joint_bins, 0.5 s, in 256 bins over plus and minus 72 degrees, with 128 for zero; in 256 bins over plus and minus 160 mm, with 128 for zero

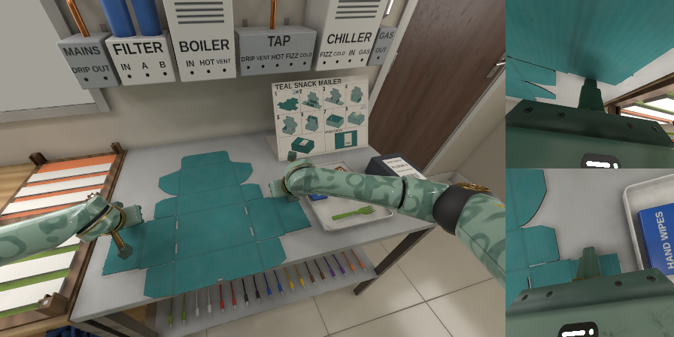R joints 67 44 -78 99 58 -78 84, 590 -223 796, 53 -1 -85, 0 -100 1, 0. L joints 83 46 -101 100 -160 71 -118, 588 252 796, 54 8 -84, -15 99 0, 0. Torso joints 273. Base. Head -14 42. Camera 174 -20 1314, 72 -18 -67, -24 -97 0

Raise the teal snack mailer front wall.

126 134 128 144 128 120 136 1 134 135 121 143 124 133 135 3 127 128 128 128 128 128
